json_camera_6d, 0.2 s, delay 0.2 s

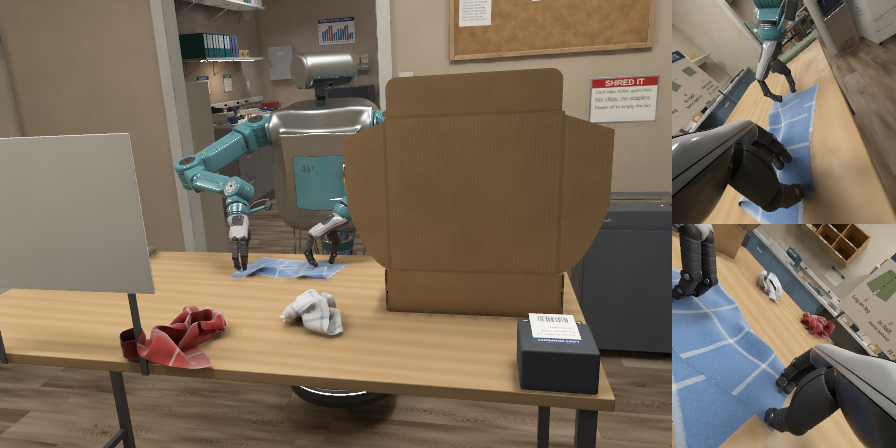R -263 111 1608, 6 98 20, -3 20 -98, 32, tips 15 23 124, 21 70 126, 4 70 125. L -37 102 1587, 1 97 25, 96 -8 28, 32, tips 15 -23 124, 21 -70 125, 4 -71 125. Base. Camera 536, -7 -96 -27
{"right": {"position": [-0.263, 0.111, 1.608], "rotation": [0.998, -0.056, -0.039, -0.027, 0.197, -0.980], "gripper": 0.032, "thumb": [0.015, 0.023, 0.124], "index": [0.021, 0.070, 0.126], "middle": [0.004, 0.070, 0.125]}, "left": {"position": [-0.037, 0.102, 1.587], "rotation": [-0.290, -0.239, 0.927, 0.957, -0.082, 0.278], "gripper": 0.032, "thumb": [0.015, -0.023, 0.124], "index": [0.021, -0.070, 0.125], "middle": [0.004, -0.071, 0.125]}, "base": [0.000, 0.000, 0.000]}

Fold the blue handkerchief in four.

{"right": {"position": [-0.263, 0.116, 1.604], "rotation": [0.998, -0.055, -0.038, -0.027, 0.179, -0.983], "gripper": 0.018, "thumb": [0.016, 0.029, 0.124], "index": [0.021, 0.063, 0.124], "middle": [0.004, 0.067, 0.125]}, "left": {"position": [-0.041, 0.105, 1.586], "rotation": [-0.290, -0.237, 0.927, 0.957, -0.066, 0.282], "gripper": 0.000, "thumb": [0.019, -0.061, 0.110], "index": [0.020, -0.044, 0.117], "middle": [0.004, -0.057, 0.121]}, "base": [0.000, 0.000, 0.000]}
